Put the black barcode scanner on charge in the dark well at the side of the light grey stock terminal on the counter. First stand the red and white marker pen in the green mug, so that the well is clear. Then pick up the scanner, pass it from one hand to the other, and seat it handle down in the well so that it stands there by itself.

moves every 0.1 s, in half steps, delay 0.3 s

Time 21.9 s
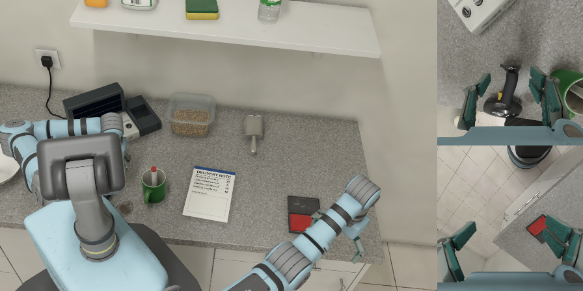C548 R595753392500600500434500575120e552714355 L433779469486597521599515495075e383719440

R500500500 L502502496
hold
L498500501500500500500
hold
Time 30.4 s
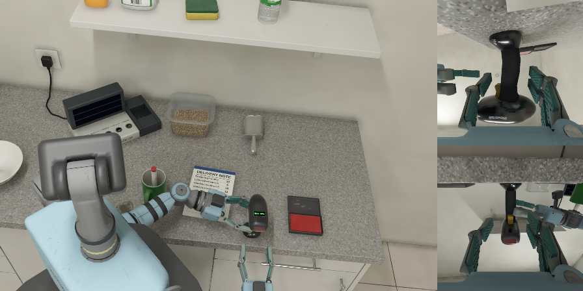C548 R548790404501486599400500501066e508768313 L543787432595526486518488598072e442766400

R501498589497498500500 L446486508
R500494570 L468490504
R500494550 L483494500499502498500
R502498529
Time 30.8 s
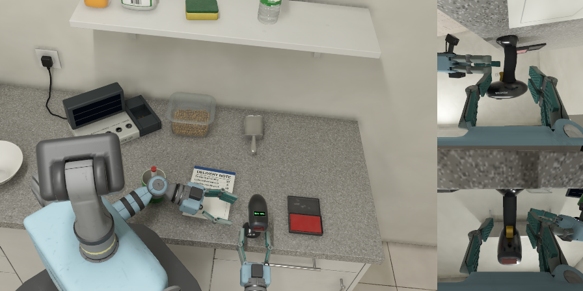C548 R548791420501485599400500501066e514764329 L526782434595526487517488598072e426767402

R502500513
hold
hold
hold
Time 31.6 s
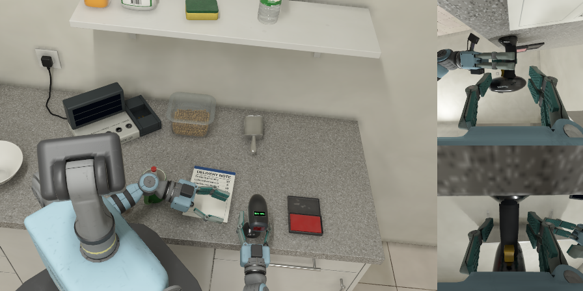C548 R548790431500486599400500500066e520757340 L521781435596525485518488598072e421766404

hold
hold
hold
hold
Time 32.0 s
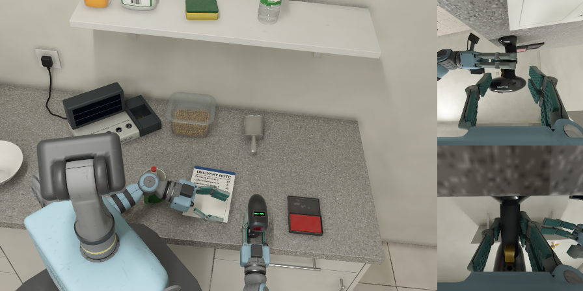C548 R548790432500486599400500500033e520757340 L521781435596525485518488598072e421766404

R500492500 L508484504508502504524
R500482500 L516466511517504510500
R498466501 L524448519526506515500
R501454502500498497500 L531436524533506518500
R507440510497496492500 L536424531540506523500
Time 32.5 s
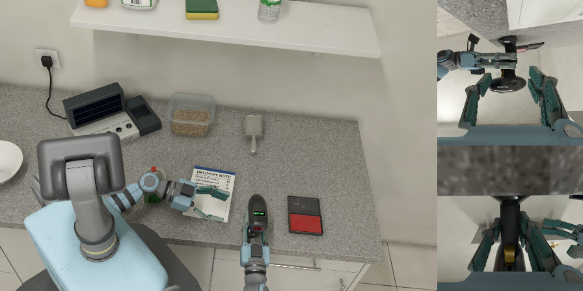C548 R548790432500486599400500500032e519758339 L522780435595527485519486597072e421766404

R514434519495490486500 L538418534542506526500
R525432534489486478500 L538416537542504526500
R537430547482484469500 L540412540545504527500
R544432552476484465500 L542414539545506527500
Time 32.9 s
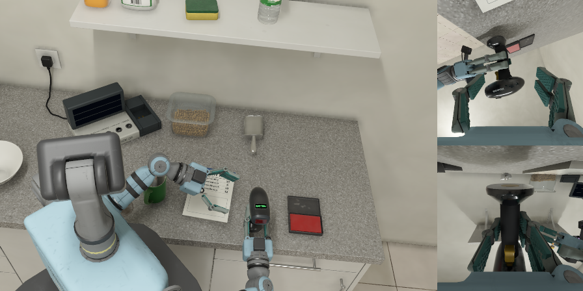C548 R548781433498489599400503499032e513761335 L528767440590543489526467591096e432764411

R546428555474486462500 L540410537546508525500
R547428557472492459500 L539408536546506525500
R547424557471496454500 L539406536548506527500
R547422557471502454500 L538406534546506528500
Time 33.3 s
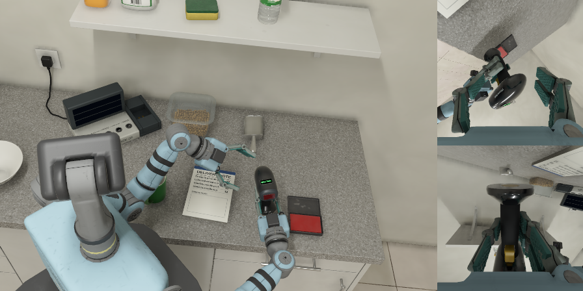C548 R555766442486502599404522486032e522755342 L536749449580561503538446575096e457755419

R547422557472508456500 L537410532545506527500
R547428553475510456500 L534416529542506523500
R539436546478510461500 L531426524538506521500
R528448534486510471500 L523442518532504516500
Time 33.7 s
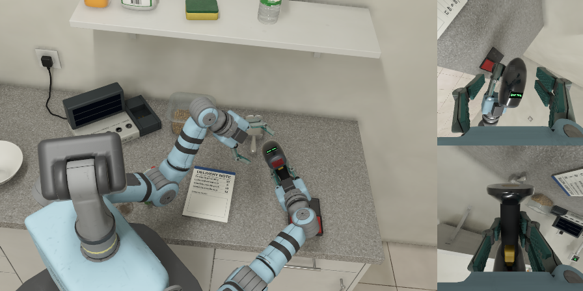C548 R566751455487528595416547474032e533739355 L544729457567571521554434553096e479736421

R517464520492508479500 L514460512522504509500
R507480510496504488500 L509478506512502503500
hold
R498498501
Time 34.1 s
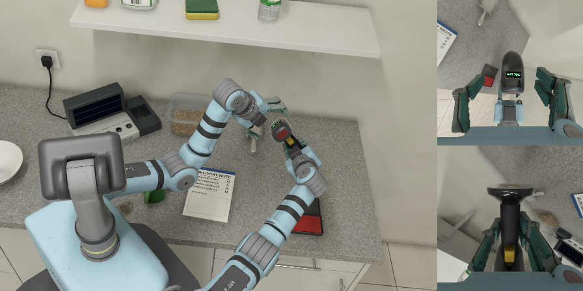C548 R574738465503544590429564471032e537720365 L551714463556574537567433533096e490719420

hold
hold
L516522508501500502500
L533542518
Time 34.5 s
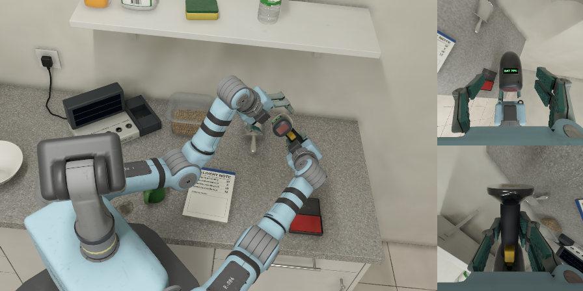C548 R575736466507545589432567471032e536717366 L552711464555573541568433529096e491717419

L541550524501498502500
L536548525
L525536516502500499500
L514522509
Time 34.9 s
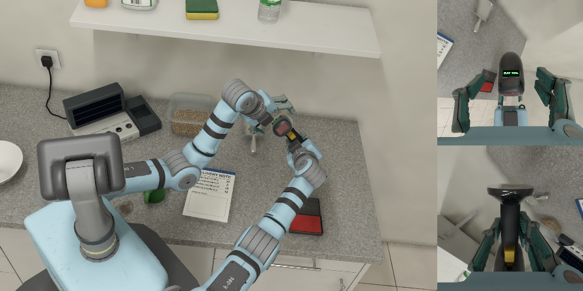C548 R575735466507545589432567471032e536717366 L555715466554574541569433529096e491717419

L505508504
hold
hold
hold
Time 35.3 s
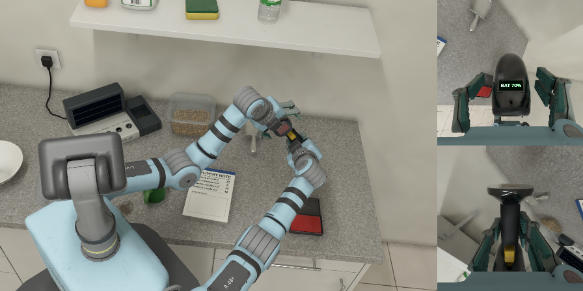C548 R576736466507545589432567471032e536717366 L562724470553574542569434529096e491717420

L500500500500500500460
L500500500500500500460
L500500500500500500460
L499498498500500500460
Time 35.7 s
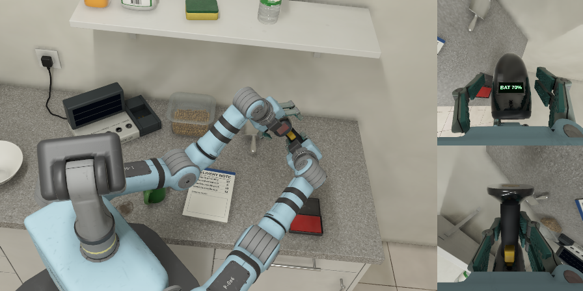C548 R575736466507545589432567471032e536717366 L562724470554573542569433529096e491718420

L499498498500500500462
hold
hold
hold
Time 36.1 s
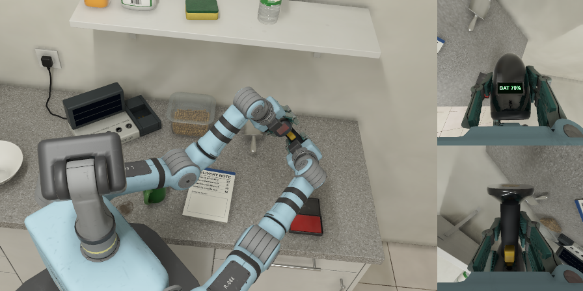C548 R575736466507545589432567471032e537717366 L562724470554573542569433529059e491717420

R500500500500502500531
hold
hold
hold
hold
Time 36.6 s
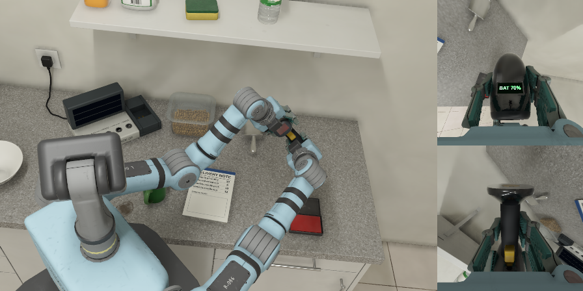C548 R575736466507545589432568471034e536717366 L562724470554573542569433529058e491717420

hold
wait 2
R499492488
R498486477 L495498504501500502500
R497482462 L477502522505492506500
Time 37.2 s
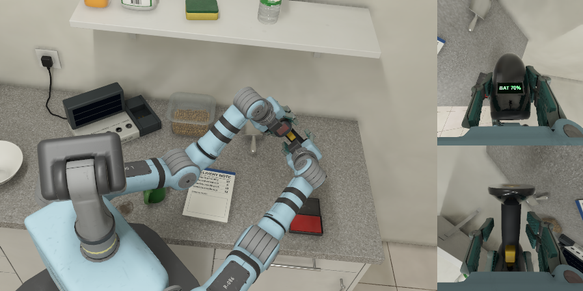C548 R575736466507545589432567471063e536717366 L562724470553574542569434529058e491717420

R496476451 L455506543510484510500
R494474445 L433508560514478515500
R492472446 L415508573518474521500
R495478456 L401508579521470524500
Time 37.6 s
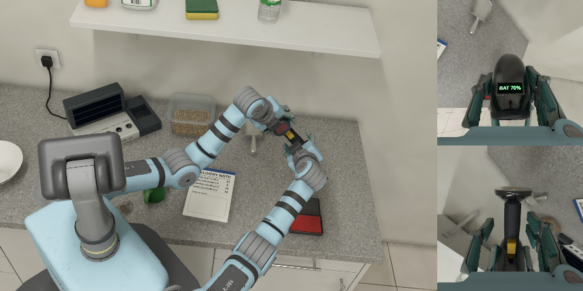C548 R575733461508545589432567471064e535723365 L560724473551574544570435530058e490717420

R496484468 L393506577525468526500
R497492482 L390504570526468528500
L388500564527468530500
L382500556528468531500
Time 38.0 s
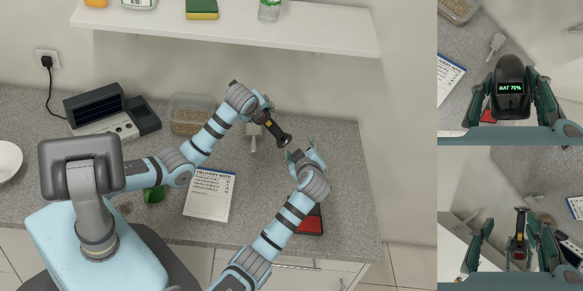C548 R574728450508545589432568472063e534731361 L543726487531573560573441535058e487721424

L381500549527470532500
L377500547524472535500
L377504547522474536500
L381510551516478535500
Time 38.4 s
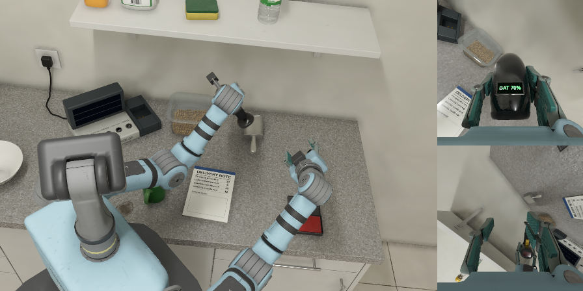C548 R574727448507545589432567471063e534732360 L519727501502563577576449540058e482728426

L387516557511484534500
L398522564503490530500
R500500500 L405528573496496525500
L409532578488500521500
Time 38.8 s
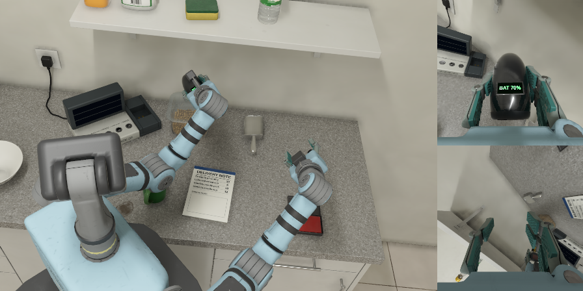C548 R574727448507545589432567471064e534732360 L494728512474548584579462547058e472735430

L410536580484502515500
L412538573479504506500
L412538566477504500500
L412536556476502495500
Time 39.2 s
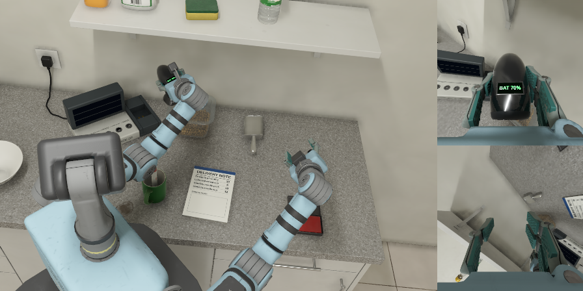C548 R574727448507545589432567471063e534732360 L473734527461543581583479551058e459736440

L421530544478500491500
L439522528484498489500
L458514517490498490500
L479504506
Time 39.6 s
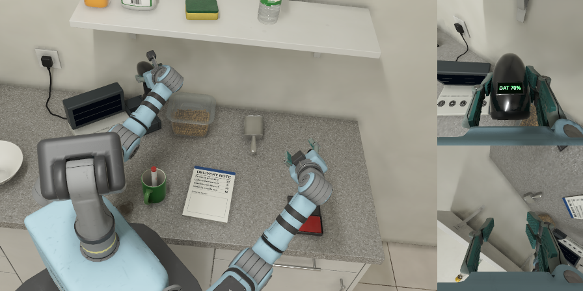C548 R574727448507545589432567471064e534732360 L454743543461556573584490553058e447728450

hold
L500498497
hold
hold
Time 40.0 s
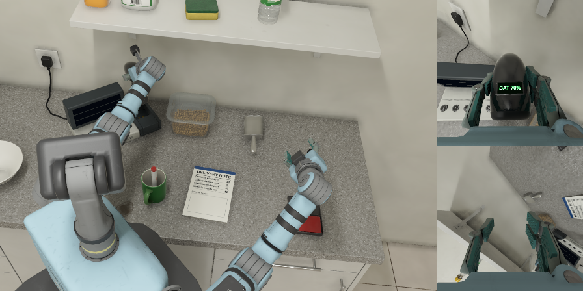C548 R574727448507545589432567471064e534732360 L444747547464564567583489555058e442723454

hold
hold
L500496497
hold
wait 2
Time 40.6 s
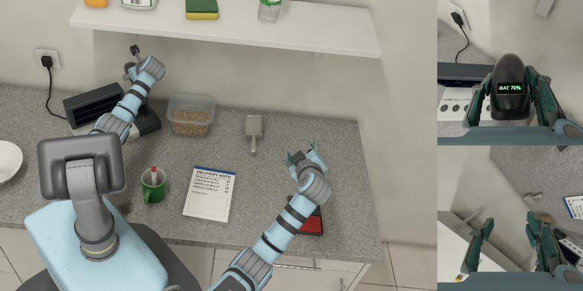C548 R574727448507545589432567471063e534732360 L444747547464564567583489555058e441723454

R499504498 L500502500
R499516498e500518500 L500516500e500516500
R500532500e502534499 L500532497e500534500
R502544499e502544499 L500542497e500546500
R502538499e503542500 L500536500e501540502
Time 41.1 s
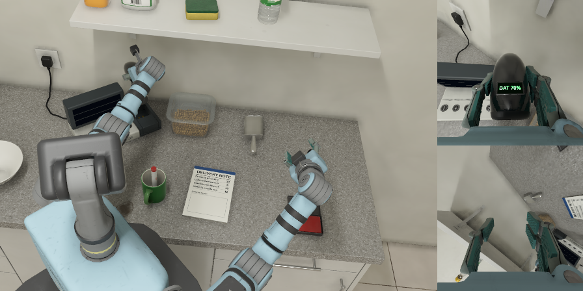C548 R574727448507545589432567471063e534732360 L444747547464564567583489555058e442723454

R502526499e503532500 L500524500e501530502
hold
hold
hold
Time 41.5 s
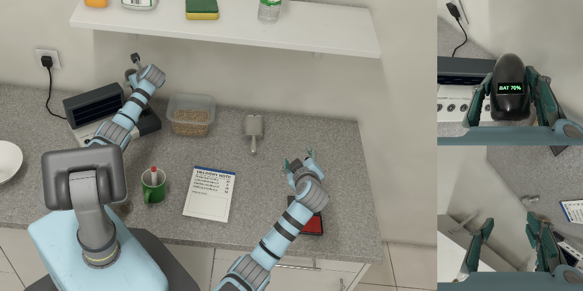C548 R574735448507545589432567471063e534740360 L444756547464564567583489555058e441731454

hold
hold
L502502499
L502506499498500501500
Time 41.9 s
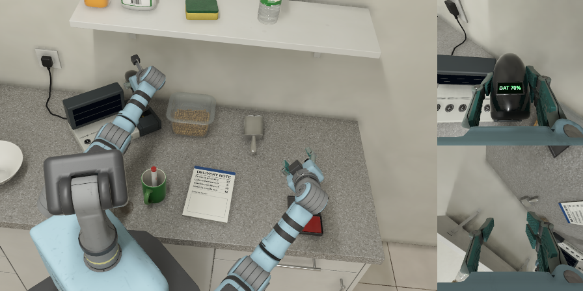C548 R574736448507545589432567471063e535742360 L444757547464564567583489555058e441733454

R499500498 L500508497
L501508494498500501500
L501510494
L500510497
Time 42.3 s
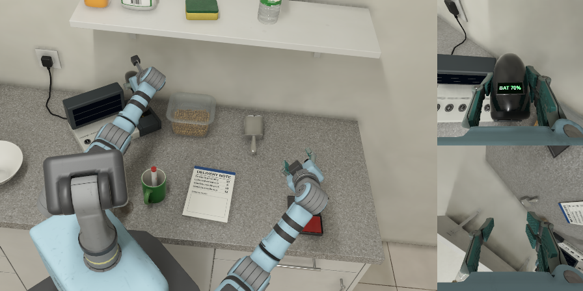C548 R574737448507545589432567471063e535742360 L444757547464564567583489555058e442733454

L499508498
L496504498
L493502500
L490500500
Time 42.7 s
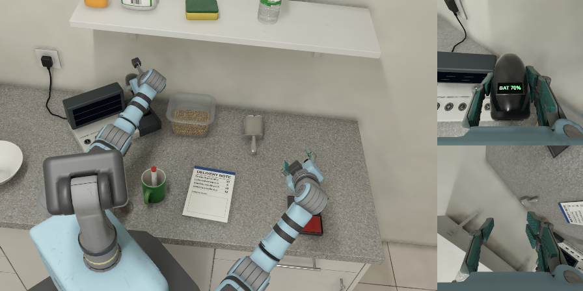C548 R574737448507545589432567471064e534742360 L444760547463565567583490555058e442734454

L496502498500500503500
L503502498500500507500
L508504497502500509500
L508504497502500509500
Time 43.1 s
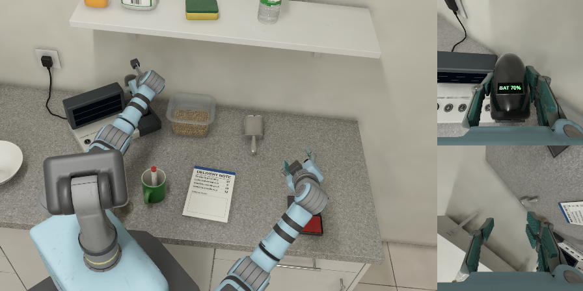C548 R574737448507545589432567471063e534742360 L443761547463565567583490555058e441734454

L508504497502500509500
L508504497500500507500
L508504497500500507500
L508504497502500506500
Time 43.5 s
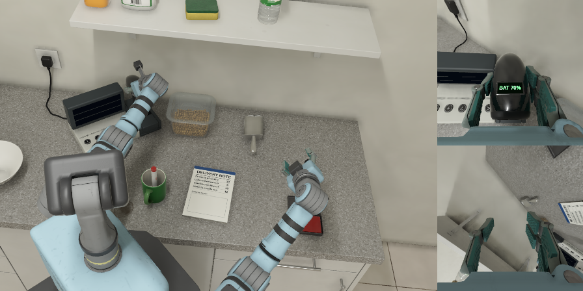C548 R574737448507545589432567471063e534742360 L444762547460562567583494555058e443734453

L509504496502500506500
L509506496501500504500
L508506497501500504500
L508506497501502504500
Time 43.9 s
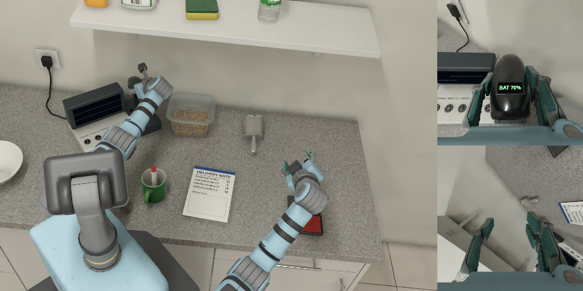C548 R574737448507545589432567471063e534742360 L446763546457560568583497555058e446734452

L506508498
L503510498
L500510497
L500510497
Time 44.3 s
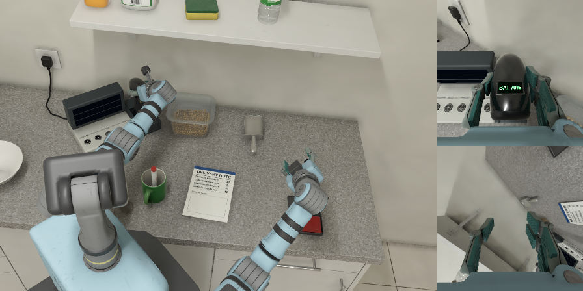C548 R574737448507545589432567471063e534742360 L448765546455558568584500555058e448735452

L499508498
L500508500
L500508500
hold
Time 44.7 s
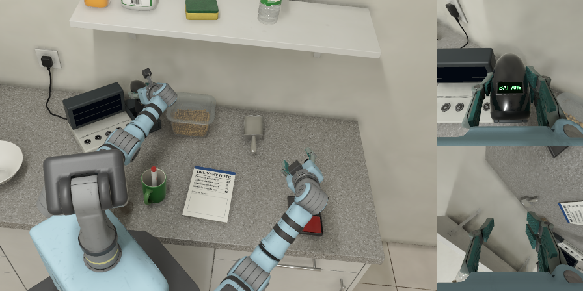C548 R574737448507545589432567471064e534742360 L448767546455557569584500554058e448735451

L500502497
hold
hold
L500502500497498500526
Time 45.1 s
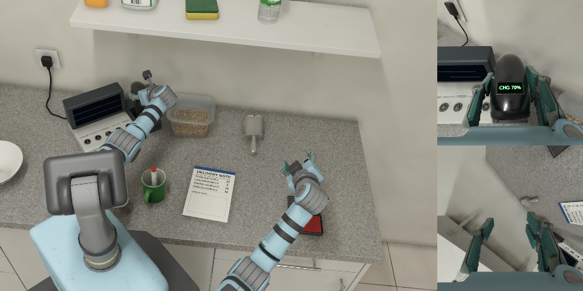C548 R574737448507545589432567471064e534742360 L448769546455557569584500554058e449735451

hold
hold
hold
hold
